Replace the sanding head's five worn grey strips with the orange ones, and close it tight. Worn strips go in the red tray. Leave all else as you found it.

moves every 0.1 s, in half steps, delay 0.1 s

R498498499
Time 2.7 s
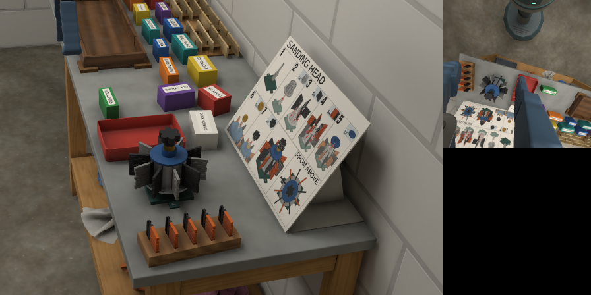C534 R435663581500600500470500595090e357556546

E508490
E526464
E550432
E568408
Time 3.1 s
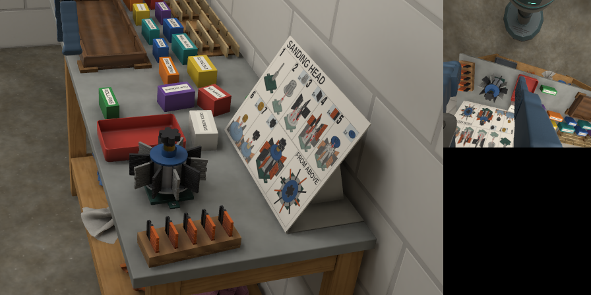C534 R435663581499600500470500595090e357556546

E572402
E560420
hold
hold
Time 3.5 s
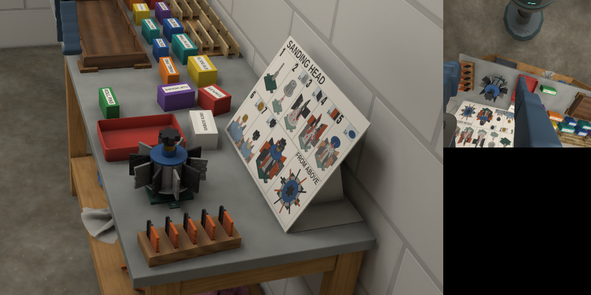C534 R435663581499600500470500595090e357556546

hold
hold
hold
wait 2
R509502497500516500470
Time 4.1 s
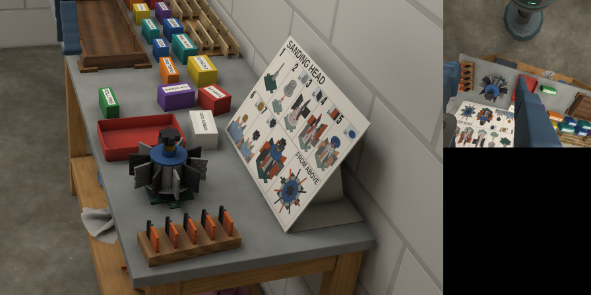C534 R435663581499600500470500595090e357556546

R525510493501536498500
R548520491501560498500
R563526488500580500500
R573528485500592500500
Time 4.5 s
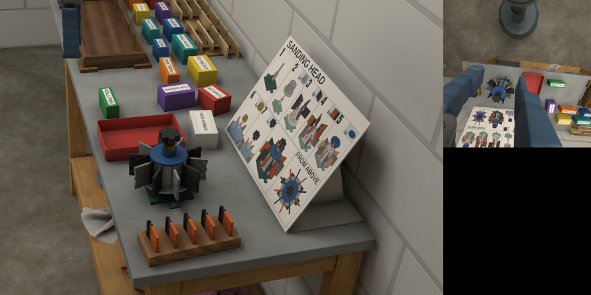C534 R441665580500600500493500600060e362557547

R577530485500598498500
R577530485499600498500
R577530485499600498500
R580532484500602497500
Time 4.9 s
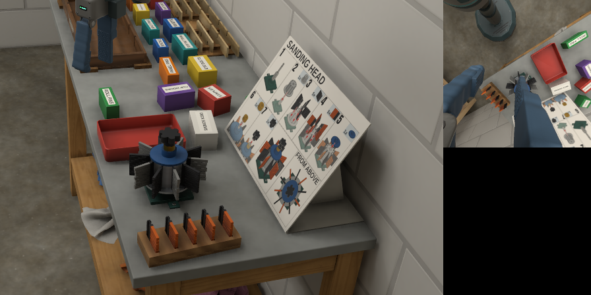C534 R457672578499600500559500581060e377562551

R579532484500602497500
R579530484499600497500
R579530486499600497500
R579530485498600498500
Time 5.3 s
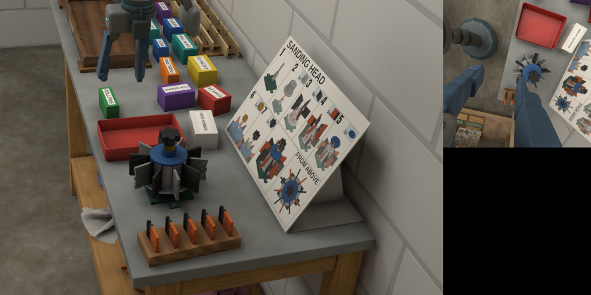C534 R474679574499600500598501520060e392570552

R576532485500600498500
R569538488499590496500
R558544490499576496500
R536544494499546498500
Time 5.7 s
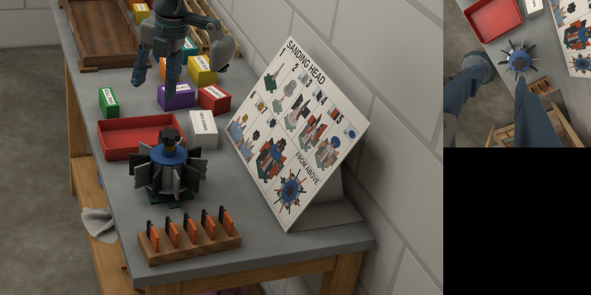C534 R490687571499600500587501451060e406580553

R515538496500520497500
R500522500500506497500
hold
R499498501
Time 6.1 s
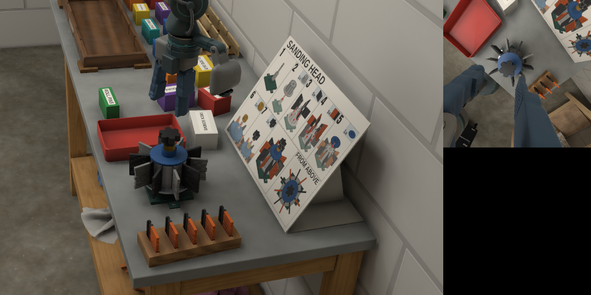C534 R495695570500600500574500432060e411586553

hold
hold
hold
hold
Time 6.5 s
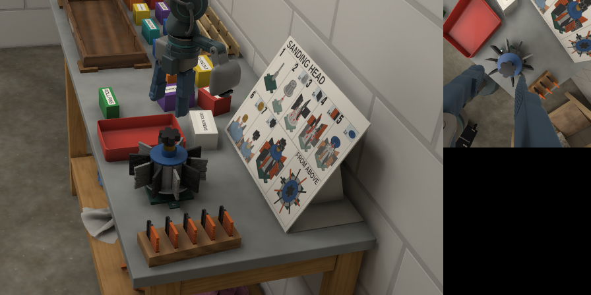C534 R495695571500600500574500433060e411586553

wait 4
R494496500
hold
hold
hold
R499522501
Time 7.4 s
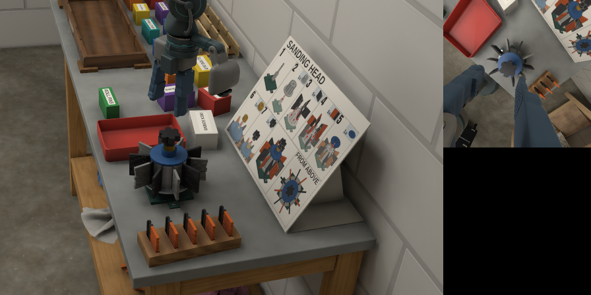C534 R495695571500600500574500433060e411586553

R497548503
R498566504
R500568503
R497562503
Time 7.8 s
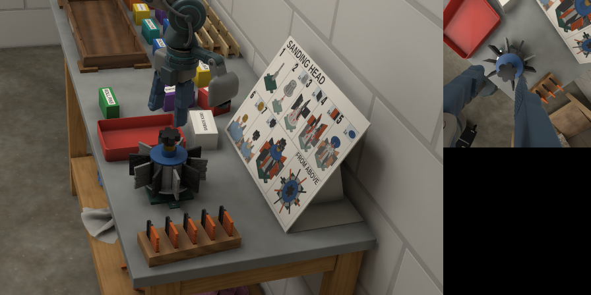C534 R495703571500600500574500433060e414589554

R494550503
R493532504
R493518504
R497506503
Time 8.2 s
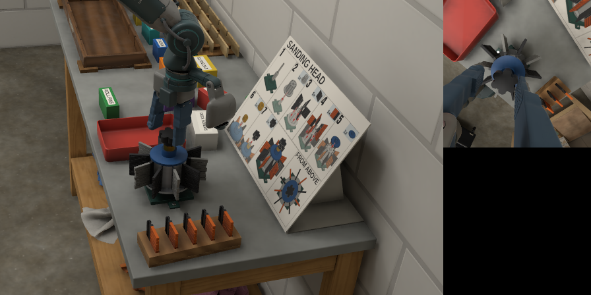C534 R494715572500600500574500433060e418594555

hold
R496500501
R496498501500500500460
R496498501500500500460
R496498501500500500460
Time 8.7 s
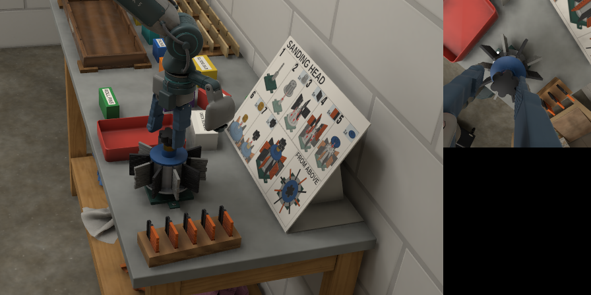C534 R494716572500600500574500433060e418594555

hold
hold
hold
R496498501500502500460
R497498500500502500490
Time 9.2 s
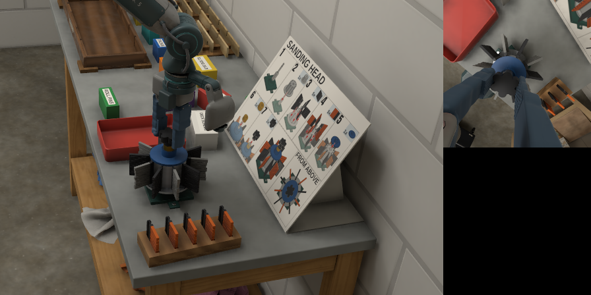C534 R494716572500600500574500433041e418594555

R497498500500500500490
R497498500500500500490
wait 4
R501498504500474500500
R502498509500446500500
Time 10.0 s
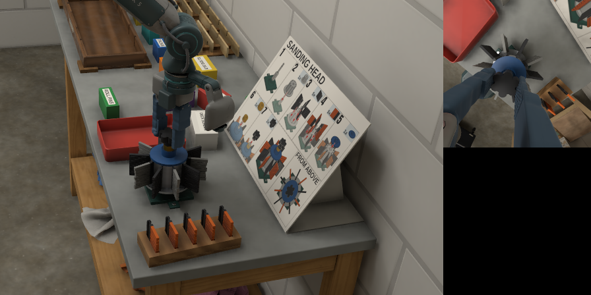C534 R494716572500600500575500433041e418594555

R504498515500416500500
R503498520500396500500
R500498522500386500500
R496496521500386500500
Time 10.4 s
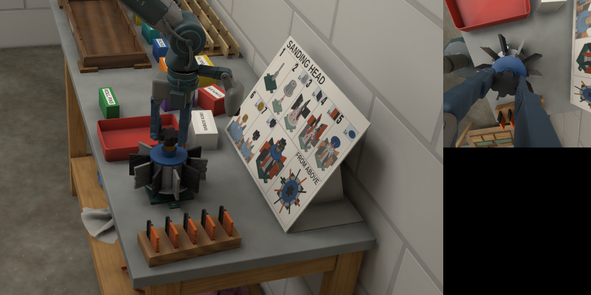C534 R495716575500600499600500492041e419596557

R491496522502386500500
R489496520502386500500
R485498517502386501500
R482498514502386501500
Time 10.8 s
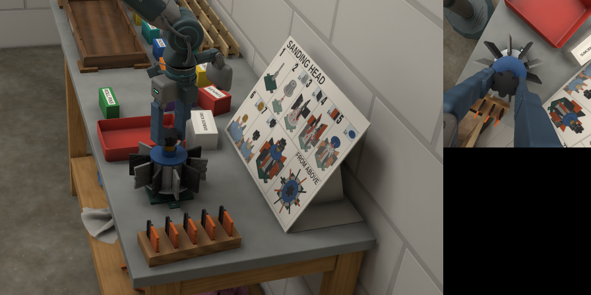C534 R494716579500600500573500569041e418595559

R479498510501386502500
R479498507499386503500
R478498502499384502500
R478498498500384502500
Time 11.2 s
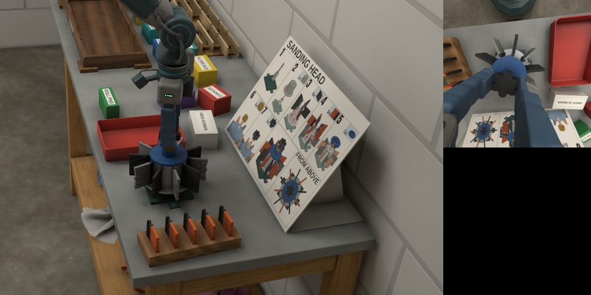C534 R490716580501600500498500600041e416593560

R478498495500384502500
R480498491499386502500
R484498488499386502500
R487498485499384501500
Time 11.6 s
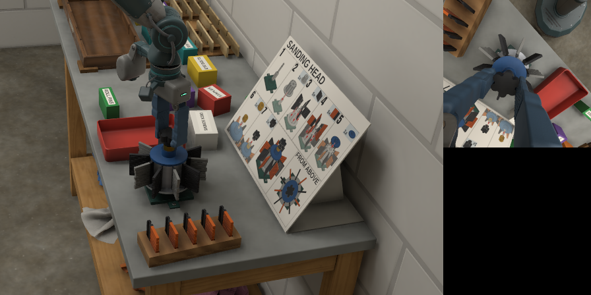C534 R486716579501600501424500565041e414590559

R490498482498384501500
R494498481496386502500
R499498482496386501500
R503498482498384500500
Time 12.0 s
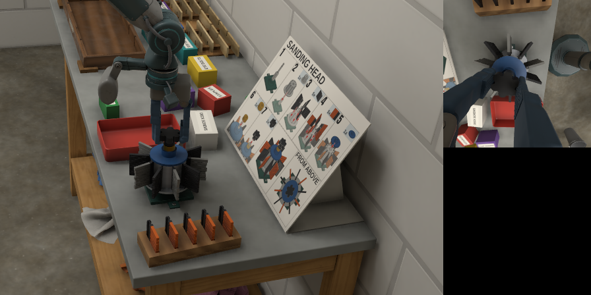C534 R485716575500600501401500487041e414589557

R506498483498384500500
R509498486498384499500
R513498490498386499500
R515498493499388498500
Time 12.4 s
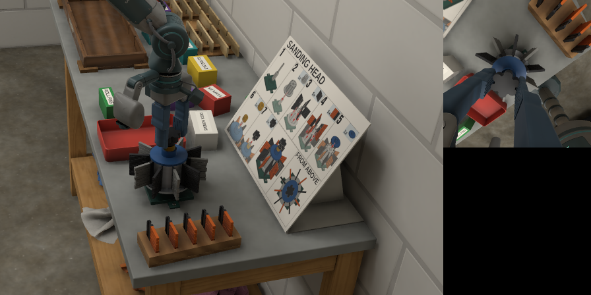C534 R487716571499600501444500417041e415590555

R513498495499406498500
R510498499498430499500
R504498499498460498500
hold
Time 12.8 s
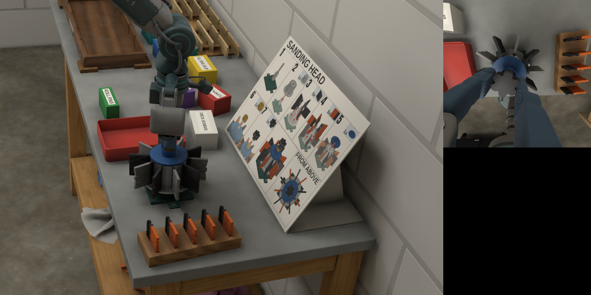C534 R490716570499600500502500400041e416592554

hold
hold
R496498500498500498519
hold
hold
